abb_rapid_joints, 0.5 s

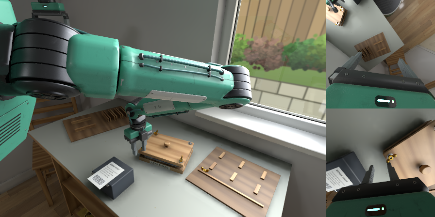R joints 55 71 -93 121 -121 66 16, 394 -352 85, 0 0 -100, 66 -75 0, 39. L joints 113 16 -92 80 111 -98 65, 606 19 541, 0 0 -100, 0 100 0, 110. Torso joints 821. Base. Camera -252 -444 614, 90 -1 -45, -1 -100 1
T_ROB_R: MoveAbsJ [55.3,70.7,-93.3,120.8,-120.5,66.1,15.6], vmax, fine, tool0;
T_ROB_R: g_MoveTo 39.2;
T_ROB_L: MoveAbsJ [113.1,16.4,-92.3,80.2,111.1,-97.8,64.8], vmax, fine, tool0;
T_ROB_L: g_MoveTo 110.0;
Set_torso [821.5];
Set_base [0.0,0.0,0.0];

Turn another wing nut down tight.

T_ROB_R: MoveAbsJ [57.9,64.7,-93.5,117.1,-118.6,68.3,17.0], vmax, fine, tool0;
T_ROB_R: g_MoveTo 39.0;
T_ROB_L: MoveAbsJ [113.1,16.3,-92.3,80.2,111.1,-97.8,64.9], vmax, fine, tool0;
Set_base [-0.1,0.1,0.0];
